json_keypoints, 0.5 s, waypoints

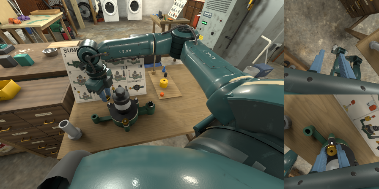R 458 -66 128, 0 0 -100, 67 -74 0, 25. L 339 391 265, 0 0 -100, 29 -96 0, 36. Base. Head -31 47. Camera 98 -41 485, 59 -35 -73, -51 -86 0
{"right": {"points": [458.5, -65.2, 248.0, 443.4, -48.8, 128.0, 473.4, -82.3, 128.0]}, "left": {"points": [339.8, 391.4, 385.0, 347.2, 364.4, 265.0, 331.1, 418.2, 265.1]}, "base": [0.0, 0.0, 0.000], "head": [-0.540, 0.817]}

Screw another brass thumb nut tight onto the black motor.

{"right": {"points": [458.9, -65.4, 229.5, 452.0, -58.2, 109.5, 465.6, -73.3, 109.6]}, "left": {"points": [339.8, 391.5, 384.9, 347.2, 364.5, 264.8, 331.2, 418.3, 264.9]}, "base": [0.0, 0.1, 0.000]}
